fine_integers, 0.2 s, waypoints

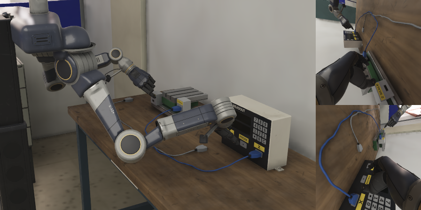R 578 -351 94, 66 1 -75, -3 100 -2, 31, tips 15 15 124, 15 78 126, 6 44 74, -10 41 66, -21 39 59. L 550 214 106, 65 -1 -76, 5 100 3, 31, tips 15 -15 124, 15 -79 125, 6 -44 74, -10 -40 66, -21 -39 59. Base. Camera -278 -1438 702, 44 84 -33, 88 -47 -1
57769,-35131,9411,-396,24140,-76,3118,1538,1480,12440,1547,7835,12569,627,4362,7409,-1014,4075,6576,-2116,3924,5926,54971,21381,10571,719,24315,170,3145,1526,-1457,12428,1487,-7853,12514,627,-4351,7385,-1017,-4024,6583,-2111,-3914,5950,0,0,0

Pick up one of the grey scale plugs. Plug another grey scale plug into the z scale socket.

56932,-32429,8411,-747,24031,33,3224,1594,1408,12434,1567,7889,12570,628,4355,7372,-1016,4077,6532,-2154,3939,5782,54182,26319,9571,1407,24266,344,3141,1625,-1448,12426,1589,-7954,12513,629,-4352,7395,-1025,-4014,6564,-2137,-3918,5887,-30,21,1
